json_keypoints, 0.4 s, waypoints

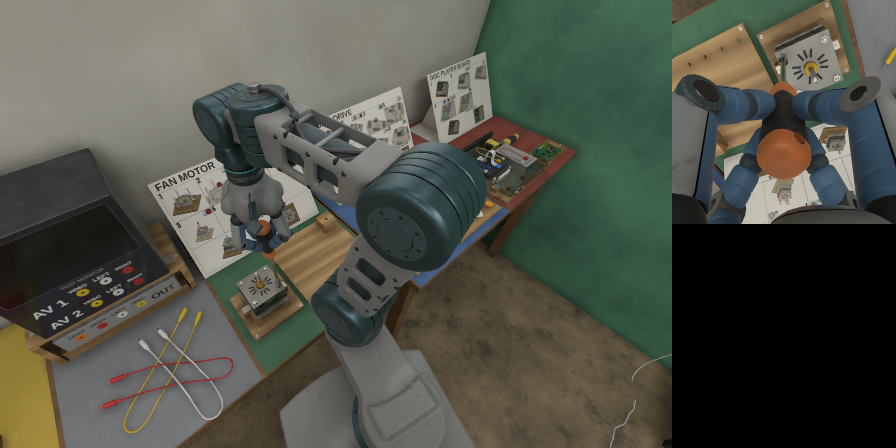R 419 130 1095, -1 0 -100, 78 63 -1, 26, tips 0 -23 155, 21 0 156, 0 22 157, -21 0 156. Base. Camera 13 134 1562, 62 -24 -75, -37 -93 0
{"arm": {"points": [419.7, 130.3, 1215.5, 401.2, 115.8, 1095.6, 436.7, 144.3, 1095.3], "thumb": [0.0, -22.7, 155.4], "index": [21.2, 0.0, 155.9], "middle": [0.0, 21.9, 156.5], "ring": [-20.9, 0.0, 156.0]}, "base": [0.0, 0.0, 0.000]}

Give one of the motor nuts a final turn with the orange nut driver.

{"arm": {"points": [418.9, 129.5, 1211.7, 403.6, 125.4, 1091.7, 433.7, 133.1, 1091.7], "thumb": [0.0, -2.6, 144.3], "index": [-8.1, 0.0, 137.4], "middle": [0.0, -10.2, 135.5], "ring": [8.1, 0.0, 139.0]}}
